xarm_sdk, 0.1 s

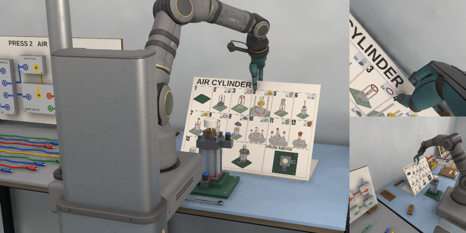R 545 -167 1046, -17 0 -98, 98 -1 -17, 2, tips 13 31 103, 18 46 105, 5 46 105. Base. Camera -1058 -487 1414, 90 34 -27, 35 -94 -2
arm.set_servo_cartesian([545.1, -167.1, 1045.8, -170.0, 0.1, 89.4])
arm.set_gripper_position(19)
arm.move_thumb(12.9, 31.3, 103.3)
arm.move_index(17.6, 45.8, 105.0)
arm.move_middle(4.6, 45.5, 104.6)
base.move(0.0, 0.0, 0.0)

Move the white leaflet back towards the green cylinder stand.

arm.set_servo_cartesian([545.3, -167.1, 1045.6, -170.0, 0.1, 89.4])
arm.set_gripper_position(156)
arm.move_thumb(12.9, 21.8, 103.3)
arm.move_index(17.6, 55.3, 104.9)
arm.move_middle(5.2, 55.1, 104.6)
base.move(-0.2, 0.0, 0.0)
